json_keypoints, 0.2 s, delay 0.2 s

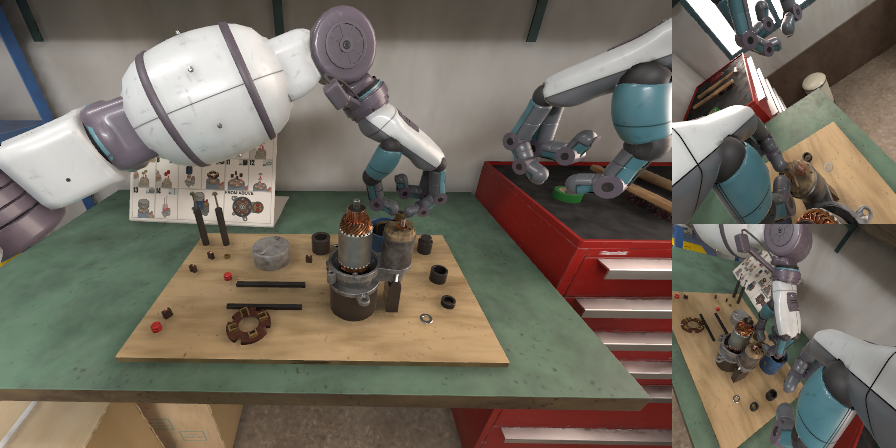R 571 -239 297, 0 0 -100, 84 53 0, 7, tips 24 39 134, 26 78 136, 9 54 93. L 678 -93 199, 0 6 -100, -1 100 6, 0, tips 24 -44 133, 27 -71 135, 9 -54 90. Base. Camera 258 2 435, 86 2 -52, 2 -100 0
{"right": {"points": [570.6, -239.0, 416.5, 559.5, -246.1, 296.5, 582.0, -231.9, 296.5], "thumb": [24.1, 39.0, 133.5], "index": [26.2, 77.6, 135.7], "middle": [8.8, 54.3, 92.5]}, "left": {"points": [677.7, -100.0, 318.5, 678.1, -82.5, 199.4, 678.4, -102.5, 198.2], "thumb": [24.0, -43.6, 132.7], "index": [27.0, -71.3, 135.3], "middle": [8.7, -53.6, 90.3]}, "base": [0.0, 0.0, 0.000]}

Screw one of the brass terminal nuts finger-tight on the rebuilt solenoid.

{"right": {"points": [570.1, -239.4, 416.8, 559.0, -246.4, 296.7, 581.5, -232.2, 296.8], "thumb": [24.2, 39.0, 133.5], "index": [26.0, 77.5, 135.6], "middle": [8.8, 54.4, 92.7]}, "left": {"points": [675.8, -102.6, 317.1, 681.6, -86.0, 198.0, 669.8, -102.7, 196.9], "thumb": [24.7, -50.0, 130.3], "index": [28.0, -64.3, 132.2], "middle": [8.8, -53.5, 84.0]}, "base": [-0.2, 0.0, 0.000]}
